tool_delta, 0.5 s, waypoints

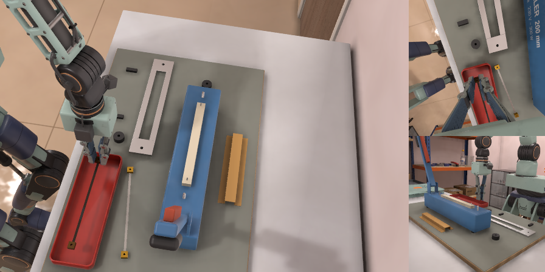R -172 909 573, 0 100 1, 99 1 -14, 13. Base. Camera 988, 6 82 57, 100 -7 0

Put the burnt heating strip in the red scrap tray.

R500502517500500500494 B500500500
